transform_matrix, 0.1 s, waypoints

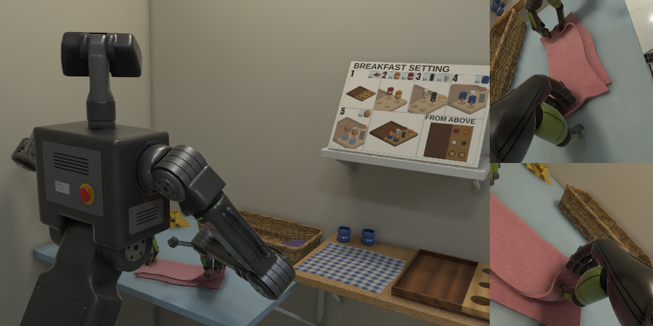R 408 -20 25, 22 12 -97, 87 41 25, 26, tips 18 28 124, 21 69 125, 4 69 125, -12 70 122, -27 72 109. L 341 225 21, -4 7 -100, -43 90 8, 38, tips 15 -22 124, 21 -75 125, 4 -74 125, -13 -72 122, -27 -75 109. Base. Camera -708 -872 707, 81 53 -23, 55 -83 2
right matrix: -0.431 0.874 0.224 0.408 0.902 0.414 0.118 -0.020 0.010 0.253 -0.967 0.025; gripper: 0.026; thumb: 0.018 0.028 0.124; index: 0.021 0.069 0.125; middle: 0.004 0.069 0.125; ring: -0.012 0.070 0.122; little: -0.027 0.072 0.109
left matrix: -0.903 -0.428 -0.036 0.341 -0.430 0.900 0.075 0.225 0.001 0.083 -0.997 0.021; gripper: 0.038; thumb: 0.015 -0.022 0.124; index: 0.021 -0.075 0.125; middle: 0.004 -0.074 0.125; ring: -0.013 -0.072 0.122; little: -0.027 -0.075 0.109
base: 0.000 0.000 0.000

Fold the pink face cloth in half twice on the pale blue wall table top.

right matrix: -0.431 0.874 0.225 0.408 0.902 0.415 0.115 -0.027 0.007 0.253 -0.967 0.021; gripper: 0.038; thumb: 0.008 0.016 0.125; index: 0.021 0.070 0.125; middle: 0.004 0.069 0.126; ring: -0.012 0.072 0.122
left matrix: -0.906 -0.419 -0.051 0.340 -0.422 0.902 0.092 0.227 0.007 0.105 -0.994 0.018; gripper: 0.034; index: 0.021 -0.069 0.125; middle: 0.004 -0.073 0.125; little: -0.028 -0.074 0.109
